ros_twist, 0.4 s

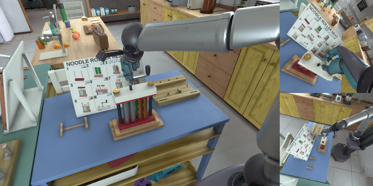R 533 218 283, 2 -11 -99, 100 0 2, 11, tips 15 33 124, 24 58 125, 5 61 125, -10 41 59, -21 38 54. Base. Camera -16 361 645, 75 -25 -61, -34 -94 -3

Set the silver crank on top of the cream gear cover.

twist: {linear: {x: 0.000, y: 0.001, z: -0.022}, angular: {x: 0.00, y: 0.01, z: 0.00}}
gripper: {position: 0.000}
thumb: {thumb_x: 0.000, thumb_y: 0.000, thumb_z: 0.000}
index: {index_x: 0.000, index_y: 0.000, index_z: 0.000}
middle: {middle_x: 0.000, middle_y: 0.000, middle_z: 0.000}
ring: {ring_x: 0.000, ring_y: 0.000, ring_z: 0.000}
little: {little_x: 0.000, little_y: 0.000, little_z: 0.000}
cmd_vel: {linear: {x: 0.000, y: 0.000}, angular: {z: 0.000}}
